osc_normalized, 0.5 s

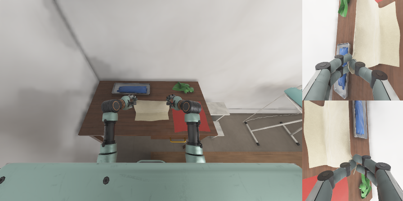R 544 -113 1027, 65 32 -69, 73 0 69, 0, tips 0 -1 144, 12 9 147, -12 13 146. L 544 137 1026, 64 -38 -67, -73 0 -68, 0, tips 0 1 145, 12 -9 148, -12 -8 145. Base. Head 0 55. Camera 125 25 1630, 57 -1 -82, 0 -100 2

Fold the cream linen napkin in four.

[0.219, -0.002, -0.218, -0.035, -0.006, -0.026, 1.00, 0.000, 0.000, 0.000, 0.000, 0.000, 0.000, 0.000, 0.000, 0.000, 0.214, 0.002, -0.214, 0.038, -0.004, 0.040, 1.00, 0.000, 0.000, 0.000, 0.000, 0.000, 0.000, 0.000, 0.000, 0.000, 0.000, 0.000, 0.000, 0.000, 0.000]
